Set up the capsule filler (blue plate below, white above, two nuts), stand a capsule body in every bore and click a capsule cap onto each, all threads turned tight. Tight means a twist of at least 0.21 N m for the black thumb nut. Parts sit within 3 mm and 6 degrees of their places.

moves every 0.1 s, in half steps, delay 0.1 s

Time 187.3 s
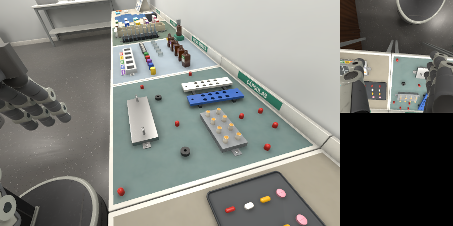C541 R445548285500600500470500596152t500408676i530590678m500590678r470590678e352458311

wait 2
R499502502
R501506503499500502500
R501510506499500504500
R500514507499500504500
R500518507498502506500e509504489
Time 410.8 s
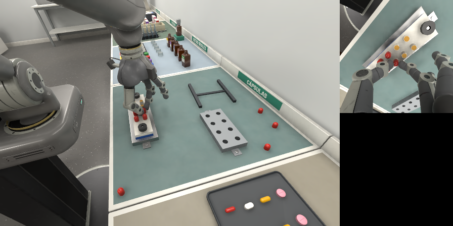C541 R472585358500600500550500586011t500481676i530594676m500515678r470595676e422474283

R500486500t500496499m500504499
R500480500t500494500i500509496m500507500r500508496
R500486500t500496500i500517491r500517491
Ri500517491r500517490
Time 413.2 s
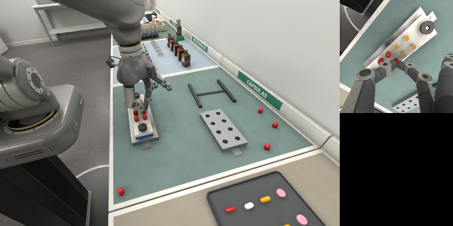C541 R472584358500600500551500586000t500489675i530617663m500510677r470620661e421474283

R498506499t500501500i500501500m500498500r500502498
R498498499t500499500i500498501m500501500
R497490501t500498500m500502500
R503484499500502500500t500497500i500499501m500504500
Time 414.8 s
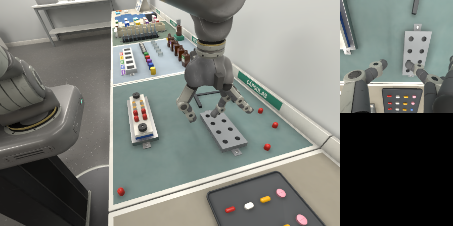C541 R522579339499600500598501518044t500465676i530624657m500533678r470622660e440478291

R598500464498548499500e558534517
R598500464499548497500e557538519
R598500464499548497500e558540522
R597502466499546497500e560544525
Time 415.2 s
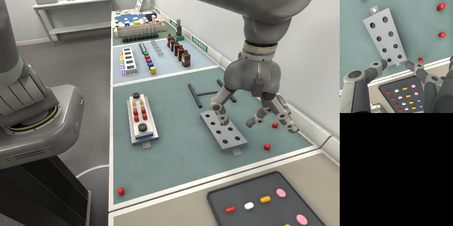C541 R544579330499600500598501481044t500465676i530624657m500533678r470622660e453486294

R593516468499544497500e562552527
R582530471498540499500e558558524
R551542481498524499500
R522546493499508497500
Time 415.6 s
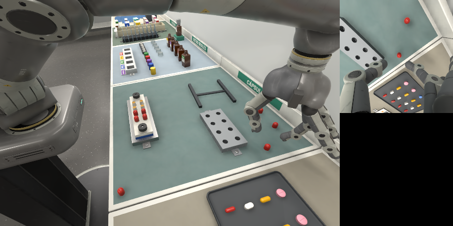C541 R561582324499600500588501453044t500465676i530624657m500533678r470622660e467498300

R503528499
hold
R499500502
hold
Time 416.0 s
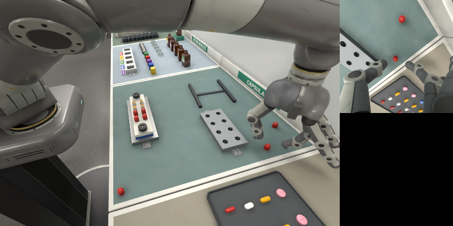C541 R564589323500600500586500450044t500465676i530624657m500533678r470622660e470502300

R500502500t500504500m500495500r500503497
R500510500t500512500m500488500
R497520501t500512500m500488500
R497524501t500512500m500487500
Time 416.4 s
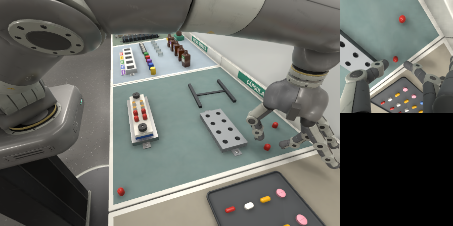C541 R564590323500600500587500450032t500471676i530624657m500526678r470621660e470502300

R500524500t500502500m500498500
R500520500500502500500t500504499i500498502m500493498r500502498
R500514500t500503500i500501500m500496500r500504497
Rt500505500m500495500
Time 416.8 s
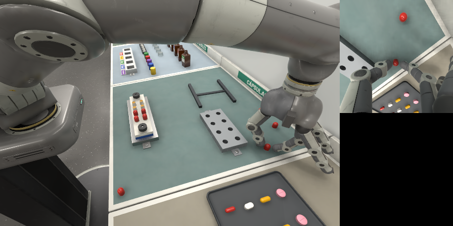C541 R564595323500600500586500449016t500478676i530624657m500517678r470620661e471504299

Rt500504500
Rt500501500i500499501m500497499
Rt500504498i500498502m500491496r500497503
Rt500507497i500494505m500486494r500493506
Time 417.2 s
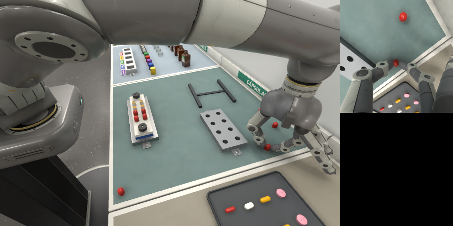C541 R564595323500600500586500449012t500481676i530624658m500515678r470624657e471504299

R500496500t500508496i500490508r500493506
R500476500t500509497m500487495r500492506
R496450502500498500500t500509497i500492506r500492506
R483428508500492500500i500492505r500492506e477466502
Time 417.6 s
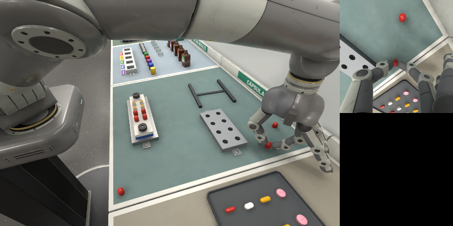C541 R564593323500600500586500449009t500481675i530615665m500513677r470617663e470503299

R465422513500484500500i500492505r500492505e464454496
R436448524500472500500i500492505r500492505e451446484
R409482536500460500500i500492505r500494504
R399498541501456503500i500492504r500493504
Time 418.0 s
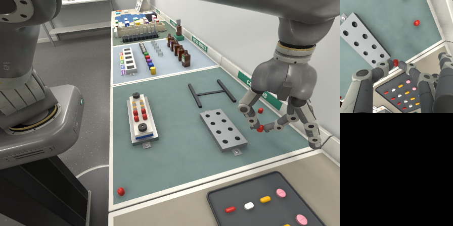C541 R553579327501600500594499465008t500482675i530605671m500513677r470606671e462493298

R399500541501456503500
R399502541501454503500r500498501e441462480
R397500539501454503500i500496502r500498501e441466480
R399500541502456501500e442468486
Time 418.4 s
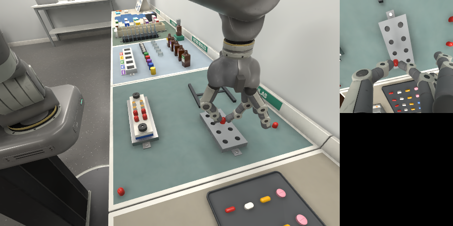C541 R530579336501600499600499500008t500482675i530598675m500513677r470601674e448482294

R399500541502456501500e443470488
R399500541501454503500e446474491
R399500541501454503500i500499500r500498501e448478492
R399500541501456503500e451482491
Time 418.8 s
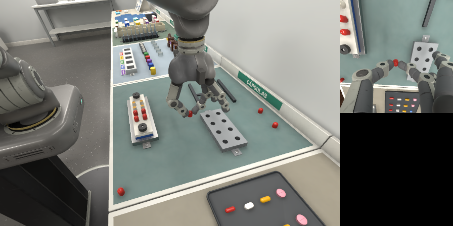C541 R510579344501600500595499530008t500482675i530595676m500513677r470600675e434474291

R399500541501456503500e453488488
R399500541501454503500e458494484
R399500541501454503500e463498480
R400500542502454501500e471504476
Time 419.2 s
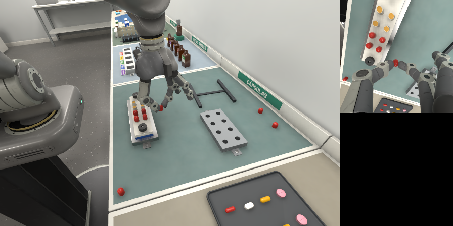C541 R485579354501600499576500565008t500482675i530594676m500513677r470598675e423471289

R404500539502456501500
R421498532501466503500
R443498524502476504500
R469500513502486504500
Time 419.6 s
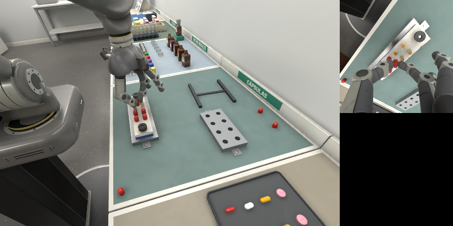C541 R465579362501600499554500584008t500482675i530594676m500513677r470598675e417472285

hold
R501498503
hold
hold
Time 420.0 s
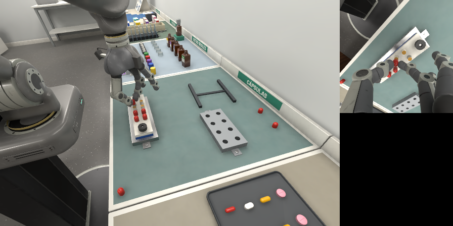C541 R463579363500600500550500586008t500482675i530594676m500513677r470598675e417473283

R500500500
R500504500
R502508501
R502512501
R501516503
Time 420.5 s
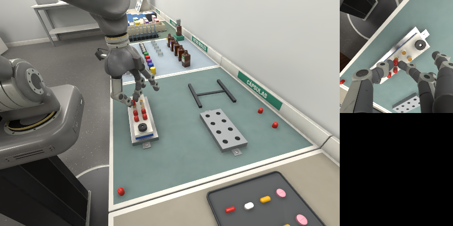C541 R463579363500600500551500586008t500482675i530594676m500513677r470598675e418473284

R500516500
R500514500
R500512500
R500512500
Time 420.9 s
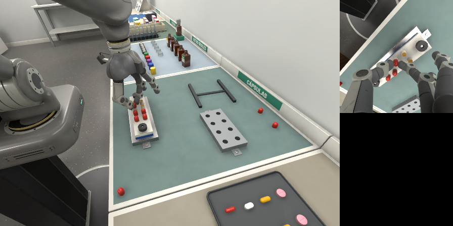C541 R463583363499600500551500586008t500482675i530594676m500513677r470598675e420472285

R500510500
hold
hold
hold
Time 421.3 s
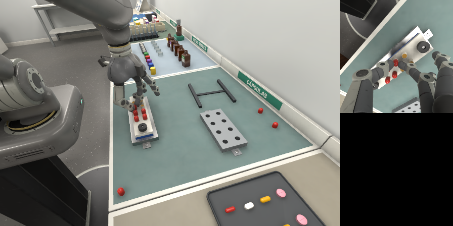C541 R463585363499600500551500586008t500482675i530594676m500513677r470598675e421472285

Rt500504499m500493498
R500500500500498500500t500499500m500499500
R500498500t500499500m500501500
R500494500500500500500t500497500m500503500
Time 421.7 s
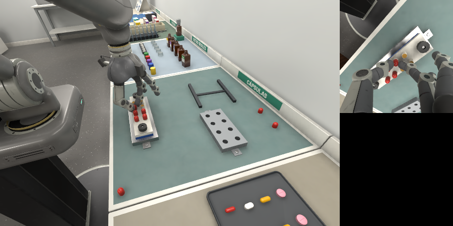C541 R463585363500600500550500586009t500481676i530594676m500514678r470598675e421472285

R500486500t500497500m500504500
R498480499t500494500i500509496m500507500r500508496
R498486499t500496500i500517491r500515491
Ri500517490r500515491
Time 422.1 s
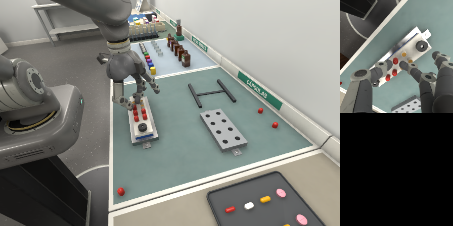C541 R463583363500600500550500587016t500478676i530595676m500517678r470598675e419472284

Ri500516489m500502500r500512491
R500500500i500515489r500510492
Rt500504500i500512490m500496500r500510491
Rt500505500
